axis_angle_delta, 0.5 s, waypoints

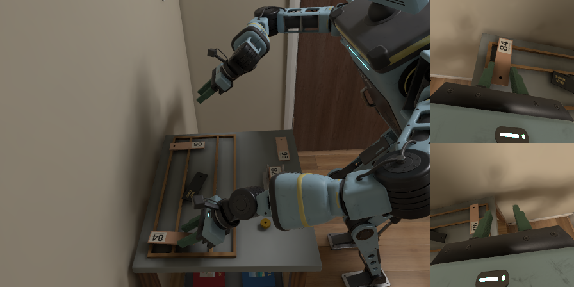R 648 -133 130, 77 -6 -63, -9 -100 -1, 46. L 713 386 41, 78 -14 -62, -18 -98 -1, 35. Base. Camera 607 932 754, 1 -78 -62, -99 6 -9

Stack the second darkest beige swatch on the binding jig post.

right position: 0.0 0.0 0.0
left position: -9.3 -4.7 2.4; rotation: -0.04 -0.06 -1.00 32.6; gripper: 0.0
